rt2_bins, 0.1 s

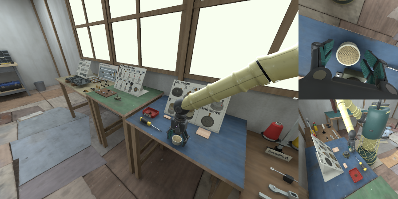R 650 -143 21, -1 0 -100, 59 81 -1, 85. Base. Camera 142 4 552, 89 4 -46, 5 -100 0

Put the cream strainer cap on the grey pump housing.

0 128 128 128 128 128 128 153 128 128 128
